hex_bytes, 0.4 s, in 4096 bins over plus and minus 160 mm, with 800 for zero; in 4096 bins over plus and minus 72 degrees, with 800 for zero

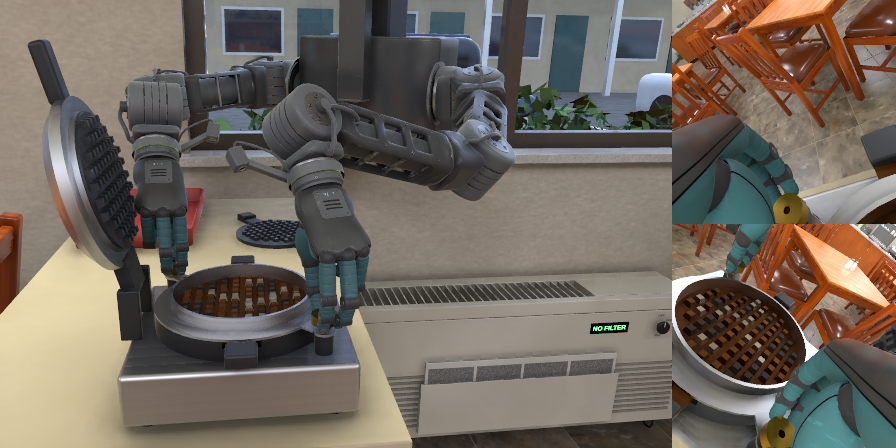R -215 294 770, -1 100 0, 26 0 -97, 22, tips 16 27 124, 24 64 125, 6 63 125, -10 41 58. L -7 292 614, 0 100 0, -42 0 91, 21, tips 14 -27 124, 24 -64 125, 6 -64 125, -10 -41 58. Base. Camera 1261, 1 29 96, 100 -2 0

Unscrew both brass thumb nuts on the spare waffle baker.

8067FB7FF7F07F46B9ED480080080080080080080080080080080B7ED8008008007FC8066B8EDD8008008008008008008008008008007F47F2800800800
